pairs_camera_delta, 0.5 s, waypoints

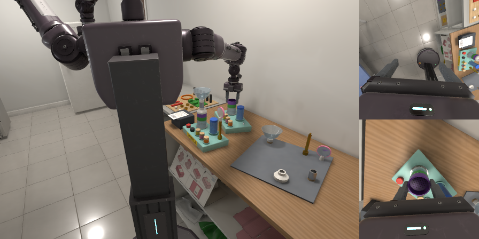R 343 -121 1408, 4 90 44, 84 20 -50, 56. L -445 -359 1123, 5 89 44, 99 -10 9, 110. Base. Camera 662, -5 -90 -44

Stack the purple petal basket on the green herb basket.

R: position x=+0 y=+1 z=+1 rotation rx=+0.0 ry=+0.0 rz=-0.1 grip=+12 | L: position x=+1 y=+0 z=+1 rotation rx=-0.1 ry=+0.0 rz=+0.0 | base forward=+0 left=+0 turn_left=+0.0
